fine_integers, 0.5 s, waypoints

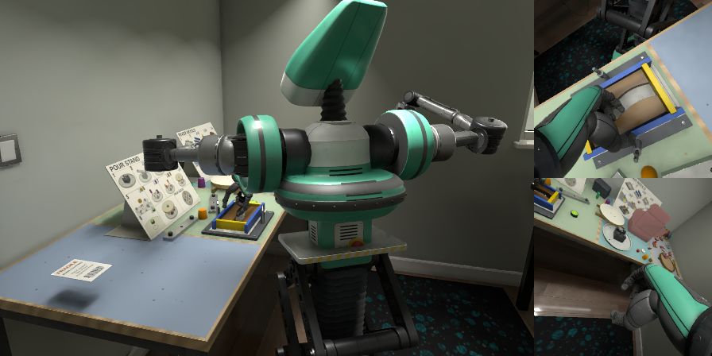R 473 -389 243, 0 1 -100, 77 64 1, 27, tips 16 18 124, 15 76 125, 6 44 74, -10 40 66, -22 39 60. L 410 228 56, 5 49 -87, 43 78 46, 27, tips 15 -18 124, 15 -76 125, 7 -43 74, -10 -40 66, -21 -39 60. Base. Camera -813 402 546, 93 -23 -29, -24 -97 0
47316,-38933,24339,-13290,-28462,-162,2653,1564,1809,12430,1535,7574,12514,624,4350,7386,-962,4040,6564,-2166,3868,5951,41042,22770,5576,-6728,-29020,-7807,2688,1503,-1770,12423,1493,-7581,12514,666,-4334,7379,-986,-4050,6605,-2113,-3893,5973,0,0,0

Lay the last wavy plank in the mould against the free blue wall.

47312,-38933,24336,-13291,-28460,-162,2654,1548,1801,12430,1546,7502,12513,625,4352,7397,-969,3996,6519,-2110,3945,5867,41034,22679,5575,-6721,-29014,-7807,2706,1498,-1782,12423,1489,-7631,12504,667,-4335,7391,-989,-4056,6603,-2088,-3885,5978,4,-5,-1
